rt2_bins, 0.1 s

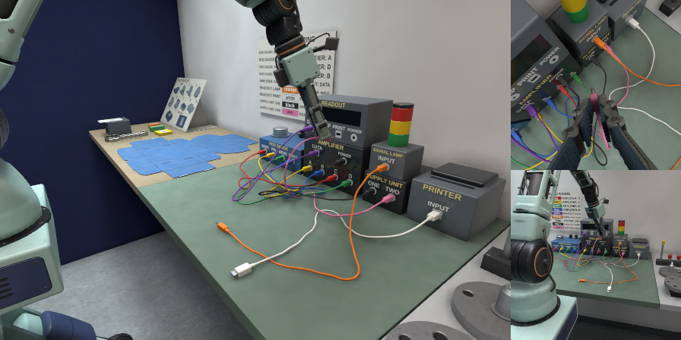R 645 -73 200, 34 -19 -92, -50 -87 0, 12. Base. Camera 131 -537 355, 54 77 -35, 81 -58 -3

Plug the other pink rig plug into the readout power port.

0 141 127 127 127 128 153 255 128 128 128
